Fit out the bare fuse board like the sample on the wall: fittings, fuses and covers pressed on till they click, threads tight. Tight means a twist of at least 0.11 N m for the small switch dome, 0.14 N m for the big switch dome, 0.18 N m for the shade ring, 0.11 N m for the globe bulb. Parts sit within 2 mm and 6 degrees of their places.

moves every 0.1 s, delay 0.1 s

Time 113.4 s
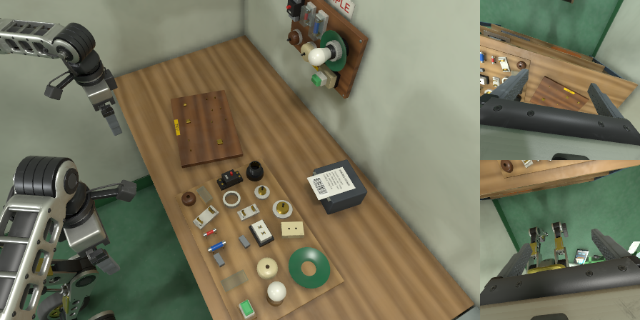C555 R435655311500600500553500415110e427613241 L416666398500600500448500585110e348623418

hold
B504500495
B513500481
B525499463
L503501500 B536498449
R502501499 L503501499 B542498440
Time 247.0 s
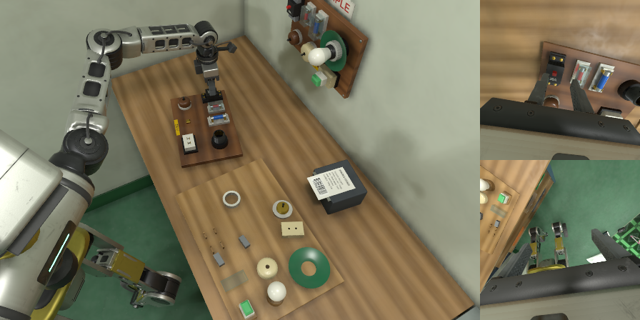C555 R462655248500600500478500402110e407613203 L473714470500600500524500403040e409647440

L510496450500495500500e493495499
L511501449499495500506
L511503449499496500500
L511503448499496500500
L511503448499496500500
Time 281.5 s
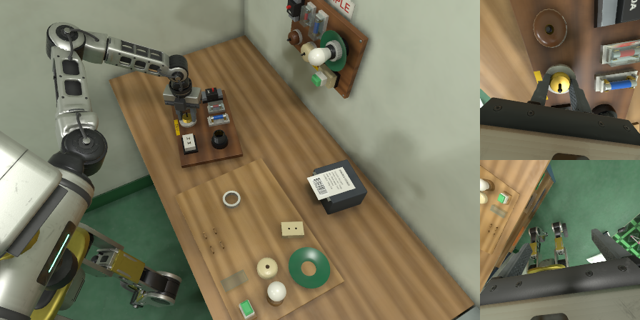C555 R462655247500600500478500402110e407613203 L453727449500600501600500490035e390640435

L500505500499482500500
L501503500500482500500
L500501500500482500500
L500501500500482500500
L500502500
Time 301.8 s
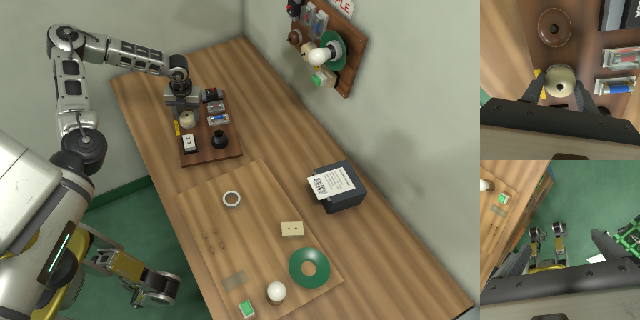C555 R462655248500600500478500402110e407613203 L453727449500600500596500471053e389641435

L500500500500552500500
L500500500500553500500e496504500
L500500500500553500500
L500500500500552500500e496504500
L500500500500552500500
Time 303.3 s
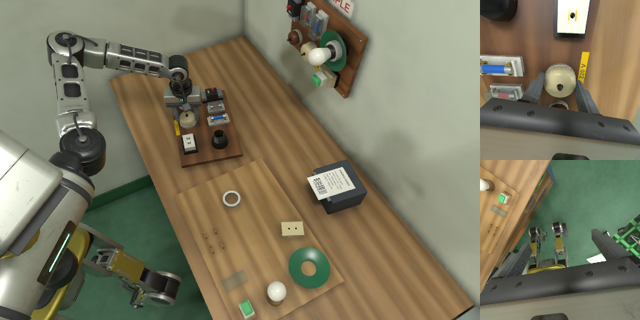C555 R462655248500600500478500402110e407613203 L453727449500600500401500516053e387647435

L500500500500548500500e499503500
L500500500500541500500
L500500500500528500500
L500500500500513500500
hold
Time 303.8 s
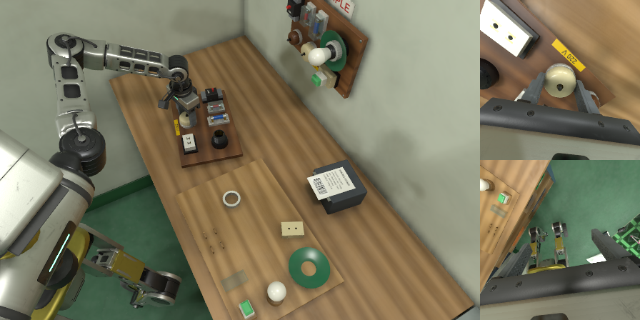C555 R462655247500600500478500402110e407613203 L453727449500600500437500578053e387647435

hold
L500500500500499500506
hold
hold
hold
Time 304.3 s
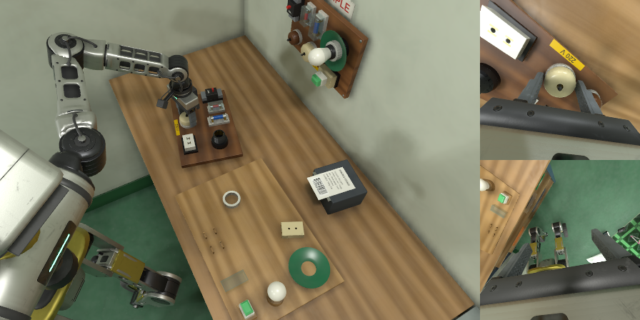C555 R462655248500600500478500402110e407613203 L453727449500600500437500578059e387647435

L500500500500498500500
L500500500500487500500
L500500500500474500500e499501500
L500500500500461500500
L500500500500451500500
L500500500500447500500e501498500
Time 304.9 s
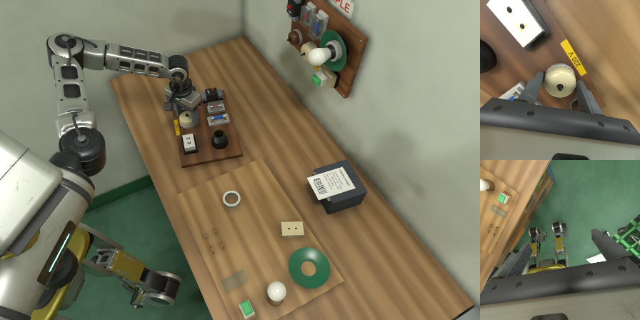C555 R462655248500600500478500402110e407613203 L453727449500600500409500541059e387646435

L500500500500446500500
L500500500500446500500
L500500500500447500500e501498500
L500500500500447500500
L500500500500446500500e501498500
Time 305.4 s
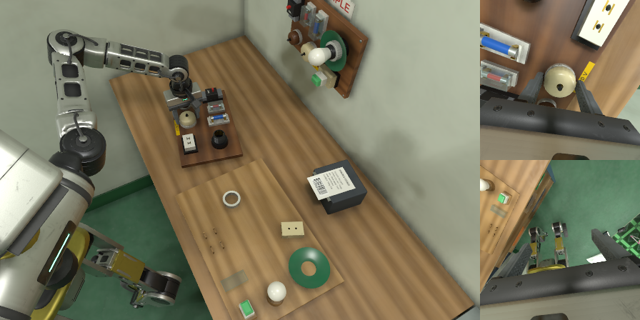C555 R462655247500600500478500402110e407613203 L453727449500600500418500443059e388645435

L500500500500446500500
L500500500500446500500e501498500
L500500500500446500500
L500500500500447500500
L500500500500447500500e499497499
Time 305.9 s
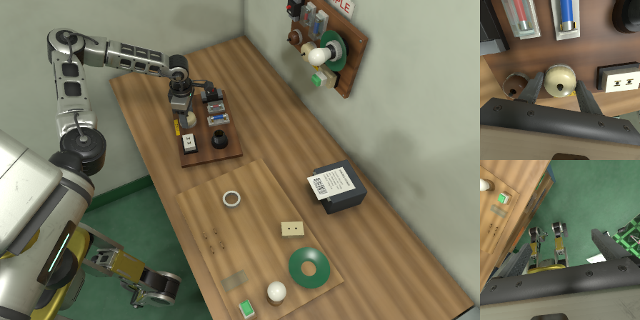C555 R462655248500600500478500402110e407613203 L453727449500600500506500400059e389643435

L500500500501446500500
L500500500501446500500e502498500
L500500500500447500500
L500500500500447500500
L500500500500446500500e501495499
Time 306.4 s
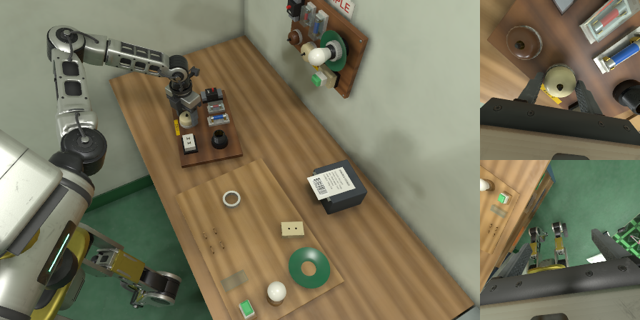C555 R462655248500600500478500402110e407613203 L453727449500600500588500453059e389641435

L500500499500446500500
L500500500500447500500e502498500
L500500500500447500500
L500500500500449500500
L500500500500461500500
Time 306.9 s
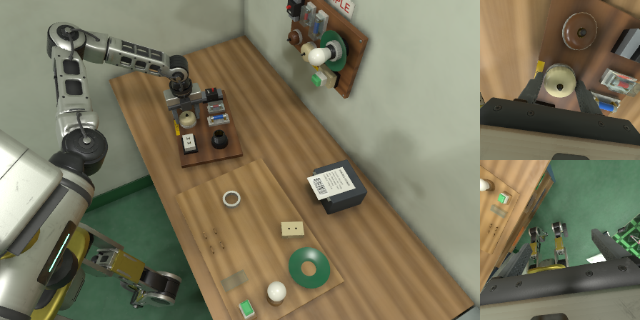C555 R462655248500600500478500402110e407613203 L453727449500600500586500551059e391638435

L500500500500475500497
L500500500500488500500e499501500
L500500500500497500497
hold
L499500500500500500497
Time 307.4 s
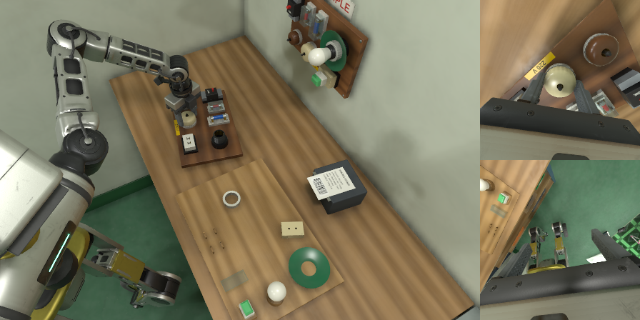C555 R462655247500600500478500402110e407613203 L453727449500600500565500576053e391638435

hold
L500500500500502500500
L500500500500512500500
L500500500500524500500
L499500500500538500500
L499500500500548500500e497507501
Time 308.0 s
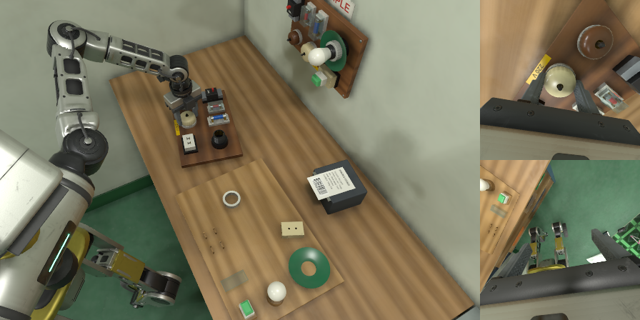C555 R462655247500600500478500402110e407613203 L453727449500600500588500548053e391638435

L500500500500552500500
L500500500500552500500
L500500500500552500500e498506501
L500500500500553500500
L500500500500553500500
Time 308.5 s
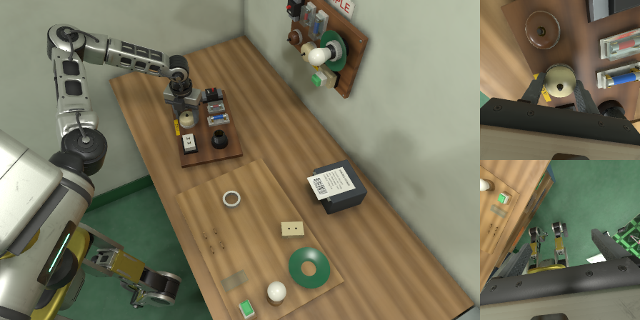C555 R462655248500600500478500402110e407613203 L453727449500600500588500453053e389642435

L500500500500552500500e497504500
L500500500500552500500
L500500500500553500500
L500500500500553500500e497504500
L500500500500552500500
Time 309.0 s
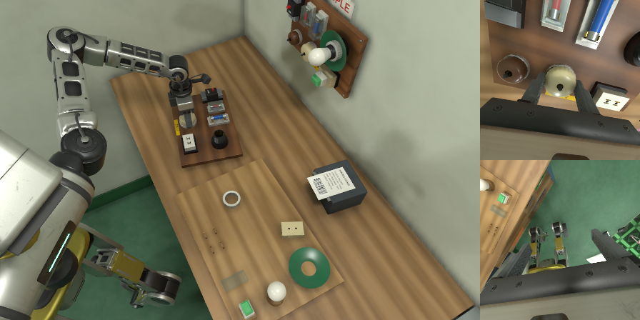C555 R462655247500600500478500402110e407613203 L453727449500600500508500400053e388643435

L500500500500552500500
L500500500500553500500e497504500
L500500500500553500500
L500500500500553500500
L500500500500552500500e497503500
